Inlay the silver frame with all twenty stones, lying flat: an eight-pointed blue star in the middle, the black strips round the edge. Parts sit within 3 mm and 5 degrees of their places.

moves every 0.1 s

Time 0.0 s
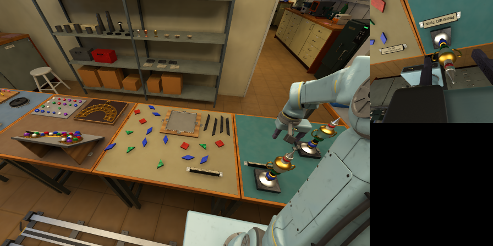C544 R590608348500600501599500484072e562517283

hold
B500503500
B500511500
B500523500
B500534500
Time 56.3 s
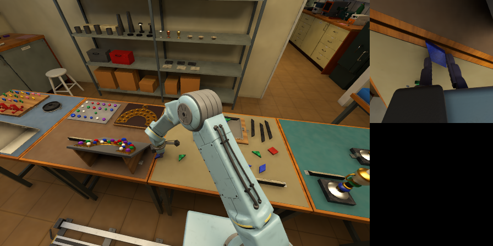C544 R465667363500600500460500592026e508557329

R502486501
R512481506501499500500
R524479511501498501500
R536481516501498501500
R544486519502498501500
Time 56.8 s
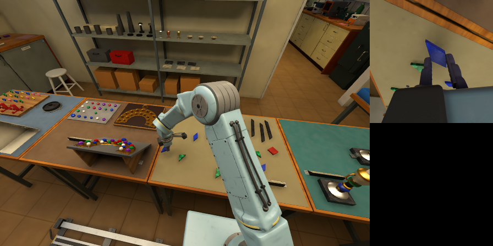C544 R477657369499600502458497591026e517550328

R547493520502497501500
R548497521502497502500
R548500521502497502500
R549500521503497501500
R548500520503497501500
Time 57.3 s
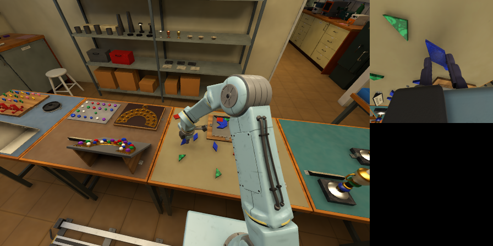C544 R503656380496600507453492588026e535547331

R548500521502497501500
R548500521502498501500
R548500521503498502500
R548500521503497502500
R548500521502497501500e532506503
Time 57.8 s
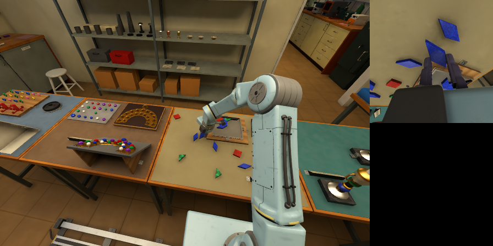C544 R529656392493599511449487585026e555548333

R548500521502497501500
R548500520503497501500
R548501520503497501500
R547501521503497501500
R543502519502498501500
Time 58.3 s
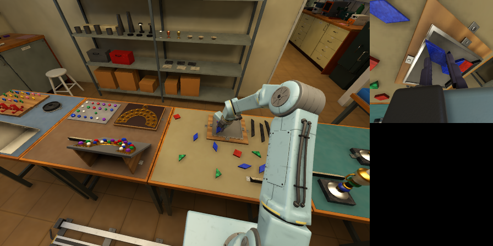C544 R555656403490598515444482581026e573554335

R537502516502498501500
R526503511
R516503507
R506502503501500500500
R502501501
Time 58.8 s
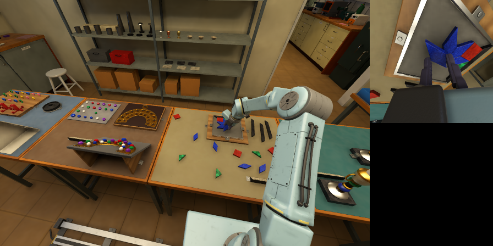C544 R565658408489598517443480580026e582559335

hold
hold
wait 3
R500503500499500500500
R500506500
R500508501
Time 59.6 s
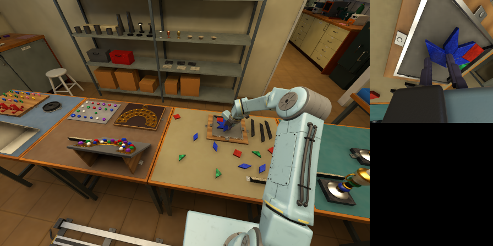C544 R565659408489598516443481580026e582560336

R500507501
R500506501
R500504501
R500503501
R500503501500500500510
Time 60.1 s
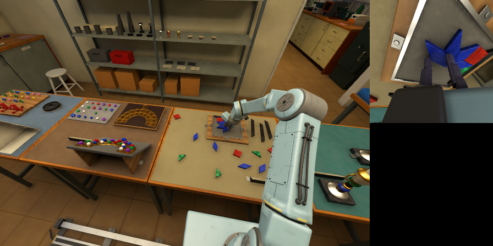C544 R565662408489598516443481580026e582562337

R500502500500500500505
hold
hold
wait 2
R499495500
R496490499500499500503
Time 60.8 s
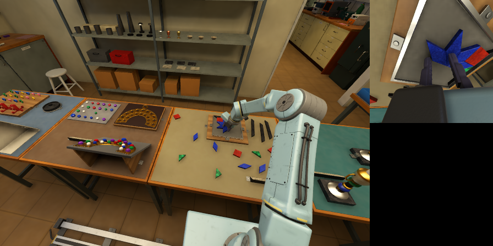C544 R565662408489598516443481580032e582562337

R485489496499498499500
R473491493497497497500
R461494491496496496500
R455496489496495496500
R452498488496495497500
